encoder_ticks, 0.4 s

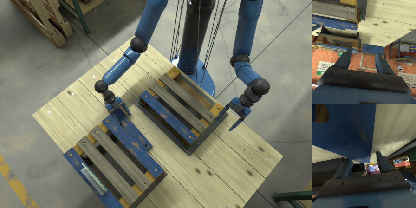R joints 33 30 57 50 -81 -87, 639 -374 21, 51 58 -64, -75 66 0, 71. L joints 6 30 103 34 -91 -32, 684 149 270, 60 -51 -62, 65 76 0, 69. Torso joints 708. Base. Camera 1076 -126 1328, -39 -5 -92, -13 99 0
2422,2393,2692,2623,1122,1057,71,2112,2395,3216,2440,1008,1687,69,708,0,0,2048

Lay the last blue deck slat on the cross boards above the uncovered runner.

2409,2397,2684,2622,1136,1063,71,2112,2395,3216,2440,1008,1687,69,708,0,0,2048
